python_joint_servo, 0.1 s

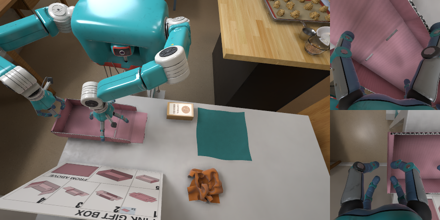R joints 82 61 -61 109 93 -95 18, 461 -225 839, 1 1 -100, 68 73 1, 40, tips 0 -26 123, 25 0 123, 0 27 124, -26 0 123. L joints 115 28 -99 87 -67 70 78, 457 8 808, -1 1 -100, 100 4 -1, 126, tips 0 98 106, 81 0 117, 0 -95 109, -82 0 117. Torso joints 278. Base. Camera 726 267 1488, -47 -1 -88, -12 99 5
right.servo_j([1.435, 1.072, -1.060, 1.898, 1.628, -1.663, 0.311])
right.gripper.move(0.040)
right.move_thumb(0.000, -0.026, 0.123)
right.move_index(0.025, 0.000, 0.123)
right.move_middle(0.000, 0.027, 0.124)
right.move_ring(-0.026, 0.000, 0.123)
left.servo_j([1.999, 0.483, -1.722, 1.520, -1.174, 1.222, 1.357])
left.gripper.move(0.126)
left.move_thumb(0.000, 0.098, 0.106)
left.move_index(0.081, 0.000, 0.117)
left.move_middle(0.000, -0.095, 0.109)
left.move_ring(-0.082, 0.000, 0.117)
torso.move(0.278)
base.move(0.000, 0.000, 0.000)

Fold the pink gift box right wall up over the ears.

right.servo_j([1.444, 1.059, -1.068, 1.869, 1.639, -1.686, 0.289])
right.move_index(0.022, 0.000, 0.123)
right.move_middle(0.000, 0.026, 0.123)
left.servo_j([1.996, 0.482, -1.729, 1.526, -1.184, 1.213, 1.366])
left.move_thumb(0.000, 0.094, 0.109)
left.move_middle(0.000, -0.092, 0.111)
left.move_ring(-0.081, 0.000, 0.117)
